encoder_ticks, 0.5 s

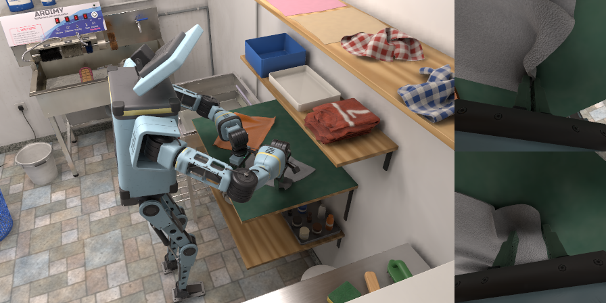R joints 78 44 -83 89 74 -80 -90, 493 -260 899, 3 2 -100, -70 -71 -3, 43. L joints 70 -9 -83 79 55 -97 34, 366 -121 900, 7 5 -100, -76 -64 -9, 5. Torso joints 510. Base. Camera -31 -1358 2092, 20 75 -64, 95 -30 -5
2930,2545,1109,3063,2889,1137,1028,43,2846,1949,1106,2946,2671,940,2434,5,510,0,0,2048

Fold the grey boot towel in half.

2946,2536,1093,3050,2902,1148,1026,31,2849,1950,1106,2946,2670,938,2434,0,508,0,0,2048
